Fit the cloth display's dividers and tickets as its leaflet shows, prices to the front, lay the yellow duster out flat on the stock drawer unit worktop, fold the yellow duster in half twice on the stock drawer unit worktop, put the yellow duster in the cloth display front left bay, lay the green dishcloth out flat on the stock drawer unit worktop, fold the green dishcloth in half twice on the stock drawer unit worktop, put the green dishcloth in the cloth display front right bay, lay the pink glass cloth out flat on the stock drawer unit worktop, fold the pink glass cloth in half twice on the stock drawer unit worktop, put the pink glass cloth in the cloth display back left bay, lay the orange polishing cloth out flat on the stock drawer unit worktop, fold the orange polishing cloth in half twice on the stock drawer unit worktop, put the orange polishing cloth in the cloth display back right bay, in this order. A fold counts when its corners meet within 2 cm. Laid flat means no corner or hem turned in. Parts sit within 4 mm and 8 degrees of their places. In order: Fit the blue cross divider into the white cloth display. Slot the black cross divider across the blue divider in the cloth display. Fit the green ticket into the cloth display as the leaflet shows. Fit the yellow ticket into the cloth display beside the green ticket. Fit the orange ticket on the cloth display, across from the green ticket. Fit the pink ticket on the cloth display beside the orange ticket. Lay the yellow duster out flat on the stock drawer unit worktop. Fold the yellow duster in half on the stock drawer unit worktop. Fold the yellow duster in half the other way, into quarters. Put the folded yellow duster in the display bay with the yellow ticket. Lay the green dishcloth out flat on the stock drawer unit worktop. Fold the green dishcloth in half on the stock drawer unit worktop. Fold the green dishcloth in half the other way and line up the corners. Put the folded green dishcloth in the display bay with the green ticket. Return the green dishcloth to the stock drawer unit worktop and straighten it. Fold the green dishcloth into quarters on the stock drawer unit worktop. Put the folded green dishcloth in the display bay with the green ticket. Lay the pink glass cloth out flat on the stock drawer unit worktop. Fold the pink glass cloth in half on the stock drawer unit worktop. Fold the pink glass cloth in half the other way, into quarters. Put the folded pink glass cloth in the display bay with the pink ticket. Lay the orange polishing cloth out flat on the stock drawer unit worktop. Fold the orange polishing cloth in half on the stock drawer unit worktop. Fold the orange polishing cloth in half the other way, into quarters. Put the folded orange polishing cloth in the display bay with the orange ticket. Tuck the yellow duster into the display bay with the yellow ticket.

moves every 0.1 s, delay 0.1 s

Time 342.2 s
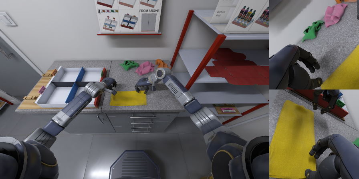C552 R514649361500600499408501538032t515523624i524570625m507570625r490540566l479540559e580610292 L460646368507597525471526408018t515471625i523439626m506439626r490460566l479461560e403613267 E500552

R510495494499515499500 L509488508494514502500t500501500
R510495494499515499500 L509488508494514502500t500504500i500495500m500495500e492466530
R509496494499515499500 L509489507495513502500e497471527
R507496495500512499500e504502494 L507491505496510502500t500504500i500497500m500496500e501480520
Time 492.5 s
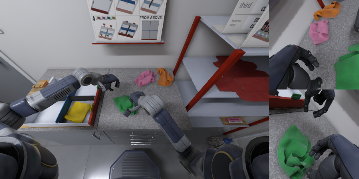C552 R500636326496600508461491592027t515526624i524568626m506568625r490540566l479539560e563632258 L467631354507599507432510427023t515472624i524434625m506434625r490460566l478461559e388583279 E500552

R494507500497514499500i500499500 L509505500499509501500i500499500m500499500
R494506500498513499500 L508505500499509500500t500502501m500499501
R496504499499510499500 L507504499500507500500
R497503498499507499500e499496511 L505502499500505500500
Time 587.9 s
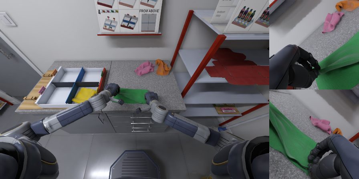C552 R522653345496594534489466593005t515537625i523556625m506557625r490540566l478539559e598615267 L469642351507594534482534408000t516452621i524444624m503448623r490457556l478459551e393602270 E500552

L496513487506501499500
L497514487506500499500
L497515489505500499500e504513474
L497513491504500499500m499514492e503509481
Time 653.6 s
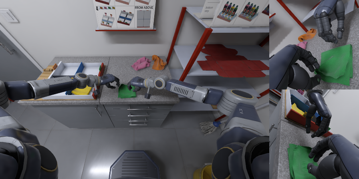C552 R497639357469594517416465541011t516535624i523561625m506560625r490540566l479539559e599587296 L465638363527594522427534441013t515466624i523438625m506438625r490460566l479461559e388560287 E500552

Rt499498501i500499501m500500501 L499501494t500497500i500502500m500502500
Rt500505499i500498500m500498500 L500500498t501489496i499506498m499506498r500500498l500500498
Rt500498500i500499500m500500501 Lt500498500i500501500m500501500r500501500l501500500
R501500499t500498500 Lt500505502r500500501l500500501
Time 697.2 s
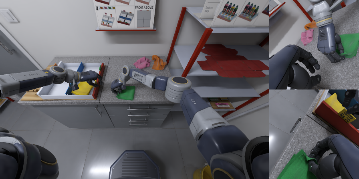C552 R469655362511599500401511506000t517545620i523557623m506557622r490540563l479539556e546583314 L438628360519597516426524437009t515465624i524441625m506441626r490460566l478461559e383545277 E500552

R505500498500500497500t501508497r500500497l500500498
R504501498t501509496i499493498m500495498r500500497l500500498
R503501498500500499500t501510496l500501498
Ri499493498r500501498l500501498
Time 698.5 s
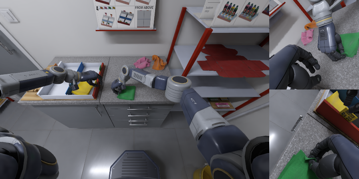C552 R470655362514599500401514506000t517545621i523555624m506554623r490543556l478542551e546582314 L438628361519597516426524437009t515465624i524441625m506441626r490460566l478461559e384545277 E500552

R503499499500500499500
R503496499t501514494
R503492499500500498500i499490496m500493497
R503489499
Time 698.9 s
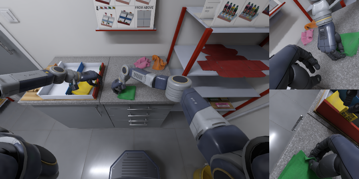C552 R471654362515599499401515506000t516546621i523556625m505553623r490543556l478542551e546582314 L438628360519597516426524437009t515465624i524441625m506441626r490460566l478461559e384545277 E500552

R504488498500500498500
R507489497499500497500
R507489497
R506489499500500498500
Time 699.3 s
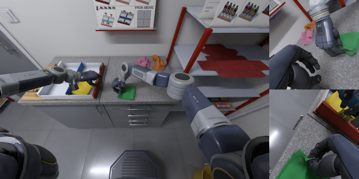C552 R473650362519598499402519506000t517546622i524555625m506553624r490543556l478542551e547579315 L438628360519597516426524437009t515465624i524441625m506441626r490460566l478461559e384545277 E500552

R505491499500500498500
R504494498500500498500
hold
hold
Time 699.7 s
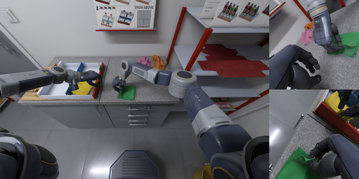C552 R474647361522598499403522506000t517546622i524555625m506553624r490543556l478542551e548576316 L438628360519597516426524437009t515465624i524441625m506441626r490460566l478461559e384545276 E500552

hold
R505496499500500502500
R508492499500500504500
R512488498501501506500
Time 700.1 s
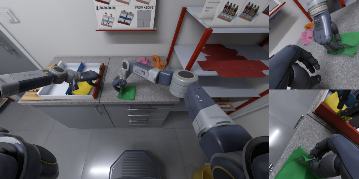C552 R476645362519598499402519506000t517546622i524555625m506553624r490543556l478542551e552576316 L438628360519597516426524437009t515465624i524441625m506441626r490460566l478461559e384545277 E500552

R514486498501501507500e526498500
R515486499500501508500
R514486499500501508500
R515486498501501508500
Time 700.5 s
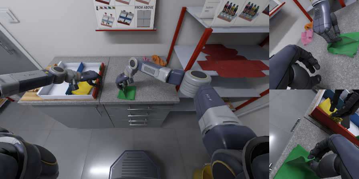C552 R481639362508600499401508508000t517546622i524555625m506553624r490543556l478542551e564576316 L438628360519597516426524437009t515465624i524441625m506441626r490460566l478461559e383545276 E500552

R516487498501501508500
R518489498500500508500
R518490498500500509500
R518490499501501509500
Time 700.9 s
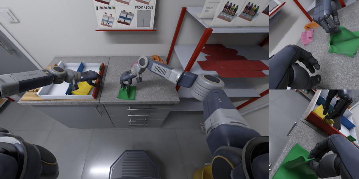C552 R488634361495600500400495508000t517545622i524555625m506553624r490543556l478542551e575580312 L438628360519597516426524437009t515465624i524441625m506441626r490460566l478461559e383545276 E500552

R519490499501501508500e521507489
R519492499501501508500e520507489
R519492499501501509500
R519494498500501508500
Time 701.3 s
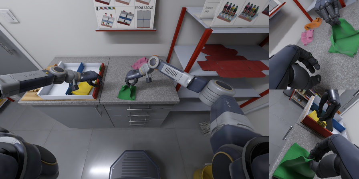C552 R494631362484599502402484510000t517545622i524555625m506553623r490543556l478542551e583582308 L438629360519597516426524437009t515465624i524441625m506441626r490460566l478461559e383545277 E500552

R519496498500501507500t501514494
R516497499501501506500
R511498499501500504500
R505499498
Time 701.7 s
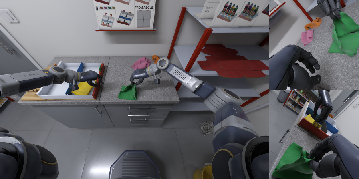C552 R501629362473596503404473511000t517546622i524555625m506553624r490543556l478542551e590588302 L438628360518597516426524437009t515465624i524441625m506441626r490460566l478461559e383545277 E500552

R502499499
hold
hold
hold
hold
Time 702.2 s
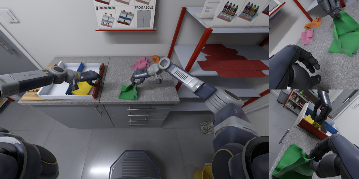C552 R501629362473596503404473510000t517546622i524555625m506553624r490543556l478542551e591588302 L438628360518597516426524437009t515465624i524441625m506441626r490460566l478461559e383545277 E500552

hold
R500500498
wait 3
L506500498500502499500t500502500i500499500m500499500
L511502497501504498500t500504500i500497500m500497500
L516503496502505498500t500503500
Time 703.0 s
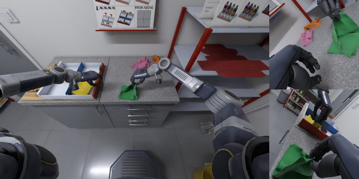C552 R501629361473596503404473511000t517546622i524555625m506553624r490543556l478542551e591589302 L440629360520597516425525438011t515466624i524440625m506440626r490460566l478461559e383546277 E500552

L520504496502506498500t500504500i500496500m500496500
L522504496502508497500
L522504496502508497500t500504500i500496500m500496500
L521504496502507497500
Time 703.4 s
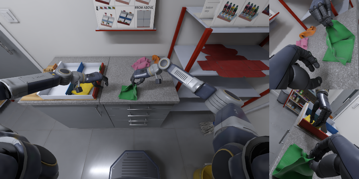C552 R501629361473596503404473511000t517546622i524555625m506553624r490543556l478542551e591589302 L449631359526595516420530448021t515471624i524435625m506436626r490460566l478461559e384552279 E500552

L521505495502507497500t500503500i500497500m500496500
L519508496502508496500
L517511496502509495500t500503500i500498500m500497500
L517513496502510495500i500498500
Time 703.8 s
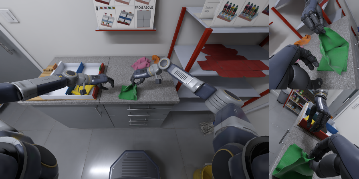C552 R501629361473596503404473511000t517546622i524555625m506553624r490543556l478542551e591589302 L457634358532593516417536458026t515474624i524433625m506432626r490460566l478461559e384558282 E500552

L516514496502510495500t500503500i500497500m500498500
L515514496502510495500
L515515496502510495500t500502500i500498500m500498500
L514515497502509496500
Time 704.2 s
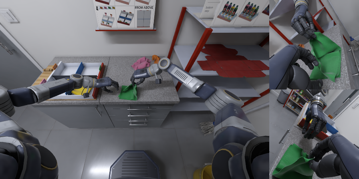C552 R501629361473596503404473511000t517546622i524555625m506553624r490543556l478542551e591588302 L465641356543590512414544474032t515477624i524429625m506429626r490460566l478461559e389572286 E500552

L511516497501508497500
L507518498
L503520499
L500516499
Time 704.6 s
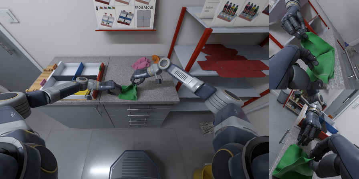C552 R501629361473596503404473511000t517546622i524555625m506553624r490543556l478542551e590589301 L468648356546588510414547481034t515477624i524429625m506429626r490460566l478461559e392578288 E500552

R500499499 L500511499
L501505499
hold
L500500500
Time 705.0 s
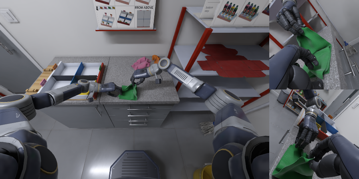C552 R501629362473596503404473510000t517546622i524555625m506553624r490543556l478542551e590588302 L468652356546588510414547480033t515477624i524429625m506429626r490460566l478461559e394581289 E500552

hold
Lt500501500
Lt500499500i500502500m500502499
L501500502t500496500m500503499
L502500505t501491498i500504499m500505498r500500497l501500498
L504500504t501486497i499506499m500507498
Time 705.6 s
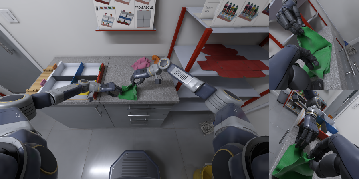C552 R501629362473596503404473510000t517546622i524555625m506553624r490543556l478542551e590588302 L468653357546588510414547480029t515474624i524431625m506431625r490460566l478461559e395582290 E500552

L504501501t501490498m500505499r500500497l501499497
L504501499t499504502i500500501m500500502r500500502l500500502
L503500498t499504503i501501501m500501502r500500503
L503500498i501502501m500502501
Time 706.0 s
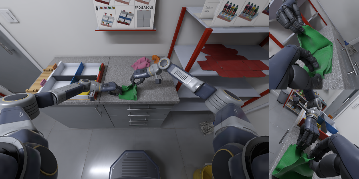C552 R501629361473596503404473511000t517546622i524555625m506553624r490543556l478542551e590588302 L470653358546588510414547480018t516467623i523434625m506435625r490460564l479461558e396582290 E500552

L503501498t500497500i500504500m500505500
L503501498501500498500t500496500i500505500m500505500
L503500498501500496500t500496500i500505500m500505500
L502500499501500495500t500497500i500505500m500505500
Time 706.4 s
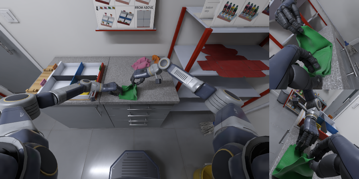C552 R501629362473596503404473510000t517546622i524555625m506553624r490543556l478542551e590588302 L471654358548587510415549481010t515465624i524439625m506440625r490460566l479461560e396584290 E500552

L502500499501500496500t500496500i500505500m500505500
L501500499501500498500t500496500i500505500m500505500
Lt500496500i500505500m500505500
Lt500495500i500506500m500505500
